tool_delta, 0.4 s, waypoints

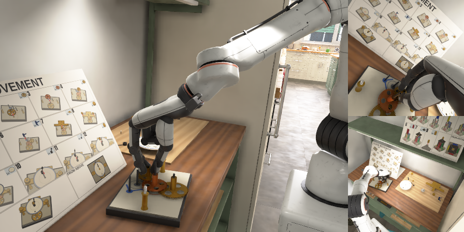R -39 330 655, -2 100 2, -94 -3 34, 3, tips 21 53 177, 34 77 178, 9 78 179, -14 58 87, -30 56 79. Camera 390, 2 29 96, 100 -7 0

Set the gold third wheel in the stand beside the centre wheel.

R500500500500500500501t500499500i500501500m500501500r500501501l501500500
